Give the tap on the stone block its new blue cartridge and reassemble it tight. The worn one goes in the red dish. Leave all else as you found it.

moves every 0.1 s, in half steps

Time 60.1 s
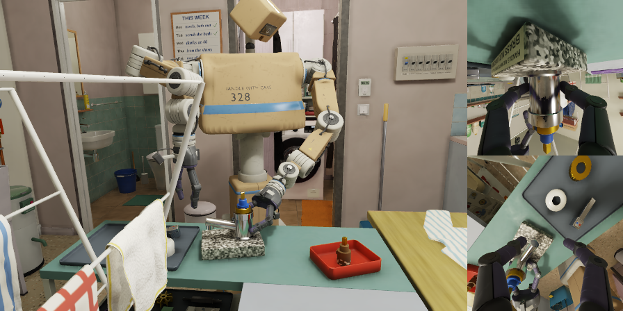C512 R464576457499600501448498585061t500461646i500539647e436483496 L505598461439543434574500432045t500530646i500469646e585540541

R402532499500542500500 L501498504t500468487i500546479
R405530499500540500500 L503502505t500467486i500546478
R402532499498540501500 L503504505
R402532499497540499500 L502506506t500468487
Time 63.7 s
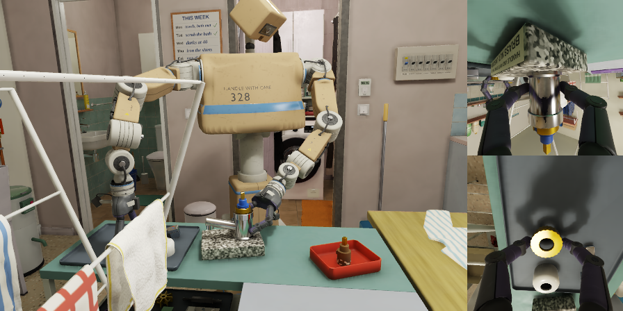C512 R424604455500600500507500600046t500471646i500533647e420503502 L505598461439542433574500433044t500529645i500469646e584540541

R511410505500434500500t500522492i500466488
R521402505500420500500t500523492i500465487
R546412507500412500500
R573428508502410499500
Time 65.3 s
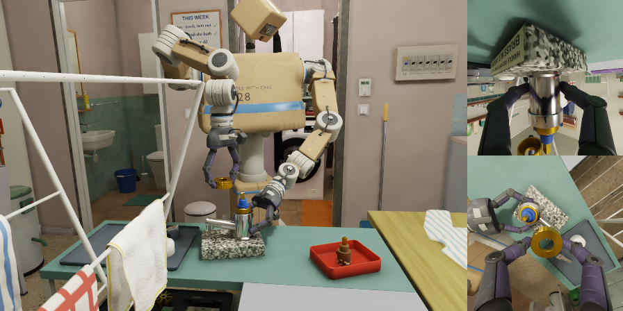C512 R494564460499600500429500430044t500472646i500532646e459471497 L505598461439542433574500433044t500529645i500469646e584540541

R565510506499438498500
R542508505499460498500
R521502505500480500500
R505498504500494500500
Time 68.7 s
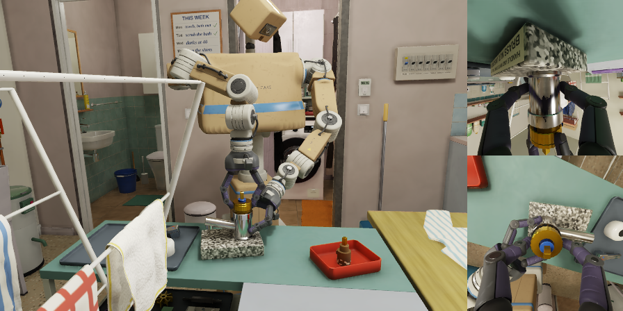C512 R504580460500600498400500495044t500472646i500532646e469487496 L505598461439542433574500432044t500529645i500469646e584540541

R504500499498612501500
R503500501498612501500
R503498501500616500500
R503498501500614500500e520508508
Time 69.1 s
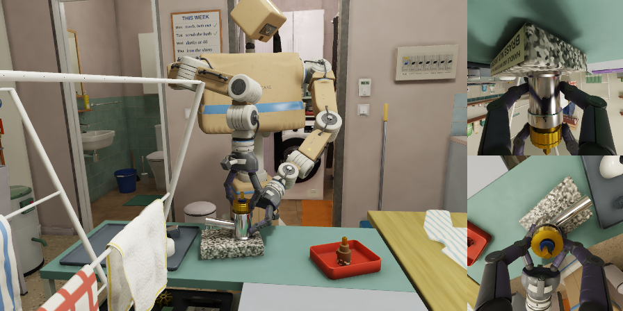C512 R504580460498600499429499571044t500473646i500533646e471492497 L505598461438542434573500432044t500529645i500469646e584540541

R503498501500614500500
R503498501498614501500e518504505
R501498502497614499500t500520493i500465488e512500504 Le494498499
R502498503499612498500e508502502
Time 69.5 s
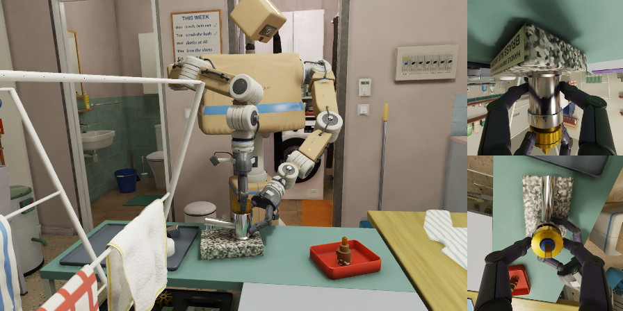C512 R504580460497600501504499600044t500473646i500533646e473492498 L504598461438543434573500432044t500529645i500469646e584540540

R502498503499614498500e509502503 Le491496501
R504498502500616500500e509502503
R504498502500612500500
R504498502499614498500e499506498
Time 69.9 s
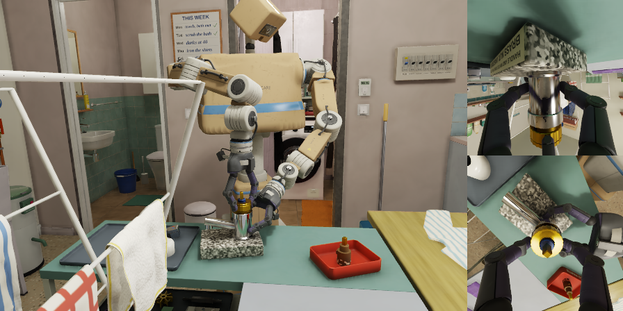C512 R503580460499600503578499563044t500472646i500533646e474493498 L504598461438542434573500432044t500529645i500469646e584540540

R502498503499614498500e493502497
R503498505500614500500e494498499 Le497502499
R504498502500614500500
R504498502498612501500e493500497
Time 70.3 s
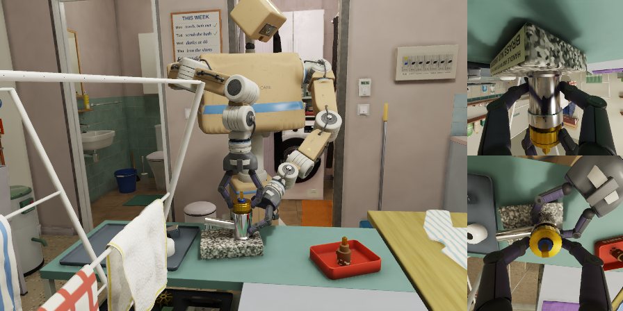C512 R503580460501600503599500484044t500470646i500530646e471493497 L504598461438542434573500432044t500529645i500469646e584539540

R502498503497612499500t500524493i500468489
R502498503499612498500e486498497
R504498502499616498500e493498497 Le494500502
R505498504500614500500e499498498
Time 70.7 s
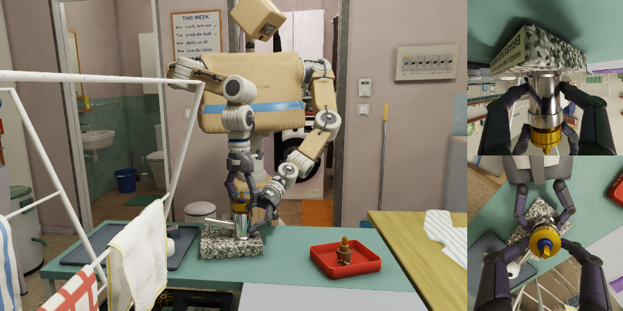C512 R503580460501600501554500416044t500469646i500530646e468492496 L504598461438542434573500432044t500529645i500469646e583539541

R505498504499614498500t500519495i500476493
R507498503499614498500t500507499i500492499
R507498503499608498500t500499500i500501500
R507498503499568498500t500497500i500503500
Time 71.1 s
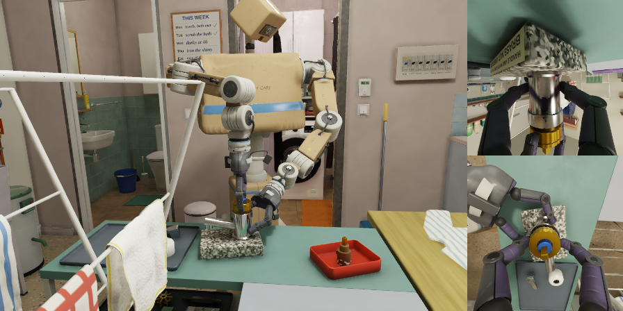C512 R504581460502600499481500402048t500467646i500531646e467495496 L504598461438542434573500432044t500529645i500469646e584540540

Rt500495500i500505500
R501498504t500492500i500508500
Rt500494499i500506500
hold
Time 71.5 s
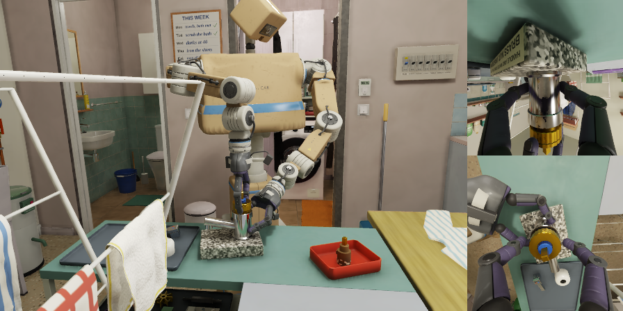C512 R504581460502600499476500403062t500460646i500538646e466495496 L504598461438542434573500432044t500529645i500469646e584540540

R501496504500474500500t500500499
R501496504500428500500t500501500e508484502
R499496503500394500500
R499496503498384501500
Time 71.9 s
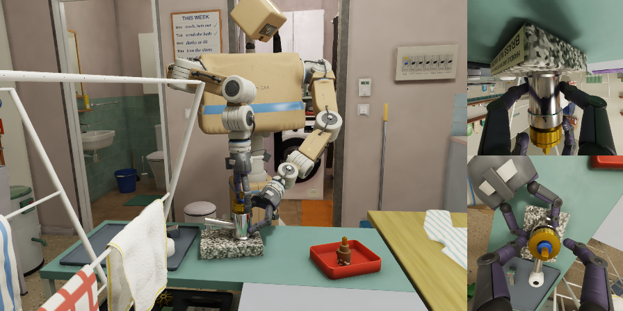C512 R504581460502600500533500405062t500460646i500539646e467493496 L504598461438542434573500432044t500529645i500469646e584540541

R499496503498382501500
R501498504500382500500
R501498504500380500500e516476506
R499496503500380500500
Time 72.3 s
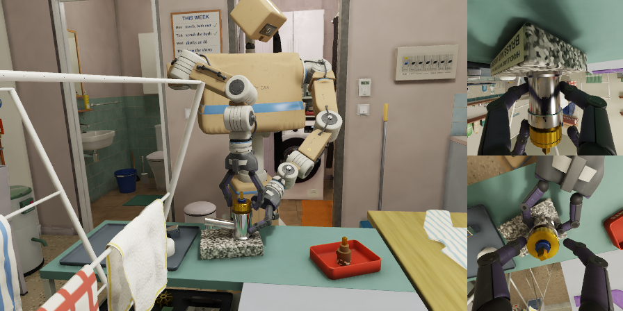C512 R504581460501600502594499466061t500461646i500539646e469488496 L504598461438542434573500432044t500529645i500469646e584540541

R498496504500382500500
R501496504500382500500e513502505
R501496504498382501500
R501498504498380501500e509506503
